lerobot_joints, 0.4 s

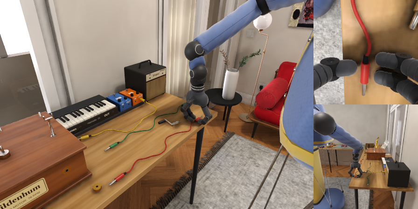R joints 72 56 -110 117 -67 -24 155, 522 -339 783, -3 -5 -100, 99 -11 -3, 24, tips 0 -24 158, 15 22 160, -15 23 160. Torso joints 836. Base. Camera 172 487 1355, 52 -71 -48, -81 -59 0
{"j1.pos": 72.3, "j2.pos": 55.7, "j3.pos": -109.6, "j4.pos": 116.9, "j5.pos": -66.6, "j6.pos": -24.0, "j7.pos": 155.1, "grip.pos": 16, "thumb_x.pos": 0.0, "thumb_y.pos": -24.0, "thumb_z.pos": 158.5, "index_x.pos": 15.2, "index_y.pos": 22.4, "index_z.pos": 159.7, "middle_x.pos": -15.2, "middle_y.pos": 23.0, "middle_z.pos": 160.4, "t1.pos": 836.0, "forward.pos": 0.0, "left.pos": 0.0, "turn_left.pos": 0.0}

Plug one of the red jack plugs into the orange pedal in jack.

{"j1.pos": 72.1, "j2.pos": 55.6, "j3.pos": -109.7, "j4.pos": 116.9, "j5.pos": -66.4, "j6.pos": -24.2, "j7.pos": 155.0, "grip.pos": 11, "thumb_x.pos": 0.0, "thumb_y.pos": -19.5, "thumb_z.pos": 158.5, "index_x.pos": 15.2, "index_y.pos": 18.7, "index_z.pos": 160.2, "middle_x.pos": -15.2, "middle_y.pos": 17.9, "middle_z.pos": 160.4, "t1.pos": 835.9, "forward.pos": -0.1, "left.pos": 0.0, "turn_left.pos": 0.0}
